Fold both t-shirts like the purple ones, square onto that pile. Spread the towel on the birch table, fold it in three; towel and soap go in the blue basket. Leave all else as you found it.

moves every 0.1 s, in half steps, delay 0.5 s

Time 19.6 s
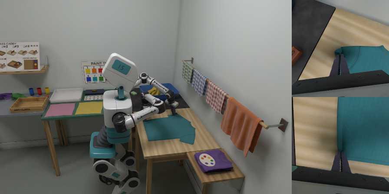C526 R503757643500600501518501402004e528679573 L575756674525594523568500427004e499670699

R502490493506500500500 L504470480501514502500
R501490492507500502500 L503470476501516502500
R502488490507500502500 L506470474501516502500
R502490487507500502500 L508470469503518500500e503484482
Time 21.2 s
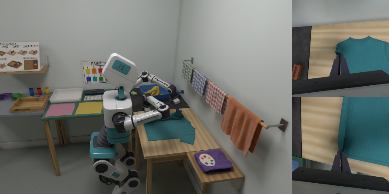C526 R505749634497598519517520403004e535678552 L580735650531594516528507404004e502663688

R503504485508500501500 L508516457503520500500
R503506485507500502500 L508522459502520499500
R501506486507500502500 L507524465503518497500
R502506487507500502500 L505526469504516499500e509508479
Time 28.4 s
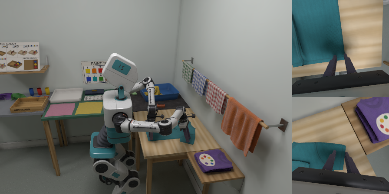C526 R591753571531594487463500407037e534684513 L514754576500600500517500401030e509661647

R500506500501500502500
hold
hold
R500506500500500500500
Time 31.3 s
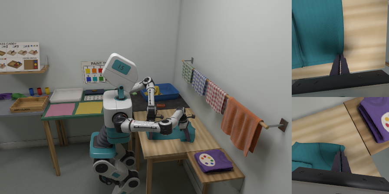C526 R592755574532594487463500407004e535685516 L514757578501600500518500402005e509662648

hold
hold
R500492506500494500500 L501500504498500501500
R498480510498490501500 L500494506497500500500
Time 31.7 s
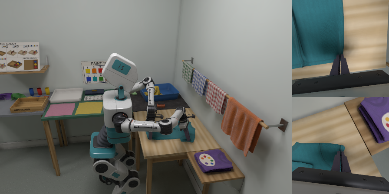C526 R592755574532594487462500407004e535685517 L514757579501600500518500402005e509662649

R499472511498488501500 L500490506494500500500
R499470514498486501500 L498490504494500500500
R497470518498484501500 L500492506494500500500
R495470522497484500500 L498490507493500498500
R495470525497482500500 L499490508493500498500
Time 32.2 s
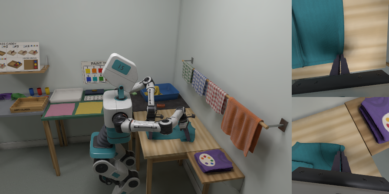C526 R592755575532594487464500407004e535685517 L514756579500600499518499402005e509662650

R495470531496482501500 L498490510493500498500
R494472534497482503500 L498490513492500499500
R494472539497480500500 L498490513492500499500
R492474543497480500500 L498492513492500499500
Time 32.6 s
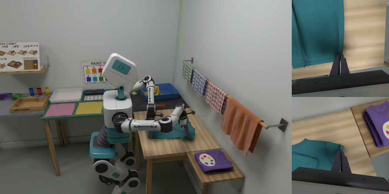C526 R592749578533594490474498403004e535682519 L514755580501600495518495402005e509661654

R492478546497480500500 L497492515493500498500e490492532
R492482549497480500500 L497494515492500499500e489492533
R490486550497480500500 L497496515492500499500e491498536
R492490552497480500500 L497496518492500499500
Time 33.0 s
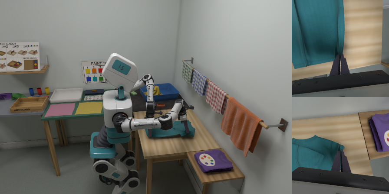C526 R590742585533594492488496401004e535679523 L513752583502599489518489402005e508660661

R492494552497478500500 L497498518490500498500
R489500552497478500500 L497500518490500498500
R490506550497480497500 L496500517492500499500
R492510549497480497500 L497502515493500498500
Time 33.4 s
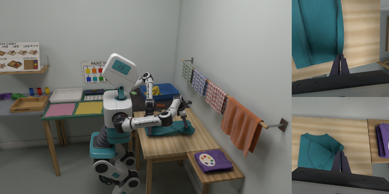C526 R589737595534594495503493400004e536677529 L513750586503598483518482403005e506659668

R491514547497480500500 L497502515493500498500
R492520543497480500500 L499504514492500499500
R492522541499480498500 L498506513492500499500
R493524535499480498500 L498506513493500498500
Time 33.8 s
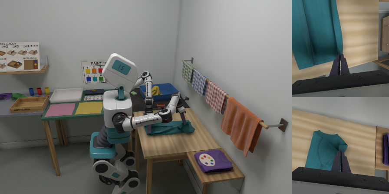C526 R587736606535594498519491402004e536676538 L512750590505597475517475405005e504659677

R492526531497482497500 L498506510493500498500
R494526526497484497500 L498508507492500499500
R497526524499484498500 L498508507492500499500
R498526520499484498500 L498506507493500498500
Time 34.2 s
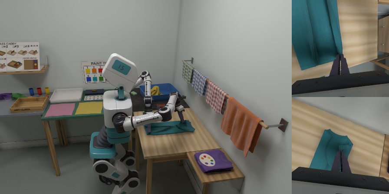C526 R585739617536593501534488407004e536678545 L512750593506595470517469406005e503661684

R497526515499486498500 L500506506494500500500
R495524512499486498500 L500508503494500500500
R497522508499488498500 L500506503
R498514504500494500500 L500504503497500500500
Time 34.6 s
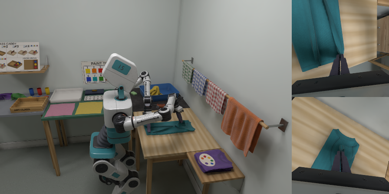C526 R583744624537593504546486413004e536681549 L511752595507593464517463408005e501663690

L500502500
hold
hold
R500500503503498503508 L500500503508500501510
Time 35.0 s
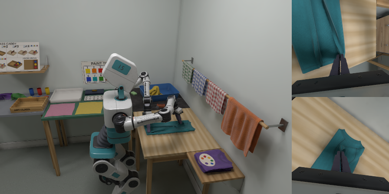C526 R582750627537593507556484419004e536684550 L511753596507591460517459410005e500666694

R497502505508496506520 L498500507520500502517
R495502507511494509500 L498500510525500505500e514470451
R492502509512494511522 L499502511526500506515e513472450
R488502513512494511500 L499504514525500505500
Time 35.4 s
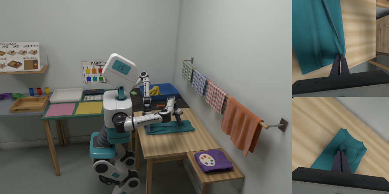C526 R582752628537593508558484420004e536685550 L511754597507591458517458411005e500667695

R486504514512496508504 L497504515527502504500
R484502519507498505500 L496504520525502505500
R481502524501498502500 L495504522522500505500
R479502528 L495504525518498503500
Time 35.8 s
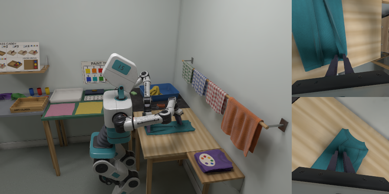C526 R582752629533593514561490421024e537686548 L511754598506595470517469406022e501662688

R480500525 L495502525515500503500
R480498522 L495500525
R481494521 L495498525503500500500
R484484519 L495482522
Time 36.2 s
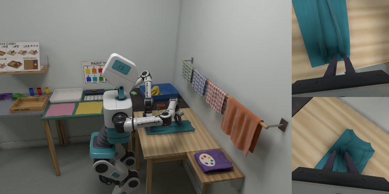C526 R579752632526594522563500423036e537688546 L510755601502599489517489402027e504659678

R487470516 L497464521
R494454508 L495450528e470476533
R497448503 L493448532
R500464500 L496468520
